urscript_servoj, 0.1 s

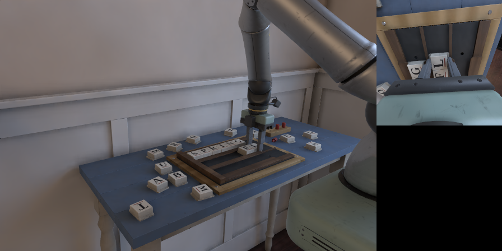R joints -29 47 -50 119 57 42 30, 470 -88 836, 0 0 -100, -100 -1 0, 39. Torso joints 523. Base. Camera -154 639 1212, 78 -55 -31, -57 -82 1
servoj([-0.4984, 0.8210, -0.8702, 2.0830, 0.9910, 0.7296, 0.5294])
rq_move(165)
set_torso([0.523])
set_base([0.000, 0.000, 0.0000])

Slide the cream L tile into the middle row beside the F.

servoj([-0.5461, 0.8163, -0.8685, 2.0971, 0.9969, 0.7208, 0.5661])
rq_move(130)
set_base([0.000, 0.000, 0.0001])
